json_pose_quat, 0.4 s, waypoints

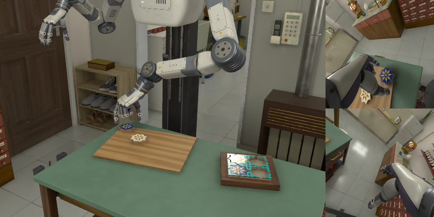R 318 -396 328, 0 0 -100, 100 0 0, 96, tips 15 -12 123, 21 106 124, 4 106 125, -13 107 122, -28 104 102. L 349 14 57, -1 0 -100, -79 61 1, 55, tips 15 1 124, 15 -95 125, 7 -43 74, -10 -40 66, -21 -39 60. Base. Camera 1331 804 631, -78 -49 -39, -54 84 1
{"right": {"position": [0.318, -0.396, 0.328], "rotation": [0.001, -0.707, -0.707, 0.000], "gripper": 0.096, "thumb": [0.015, -0.012, 0.123], "index": [0.021, 0.106, 0.124], "middle": [0.004, 0.106, 0.125], "ring": [-0.013, 0.107, 0.122], "little": [-0.028, 0.104, 0.102]}, "left": {"position": [0.349, 0.014, 0.057], "rotation": [0.004, 0.440, -0.898, -0.003], "gripper": 0.055, "thumb": [0.015, 0.001, 0.124], "index": [0.015, -0.095, 0.125], "middle": [0.007, -0.043, 0.074], "ring": [-0.010, -0.040, 0.066], "little": [-0.021, -0.039, 0.060]}, "base": [0.000, 0.000, 0.000]}

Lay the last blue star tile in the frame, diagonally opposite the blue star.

{"right": {"position": [0.318, -0.396, 0.329]}, "left": {"position": [0.349, 0.008, 0.054], "rotation": [0.003, 0.440, -0.898, -0.001], "middle": [0.007, -0.043, 0.073], "little": [-0.021, -0.039, 0.059]}}
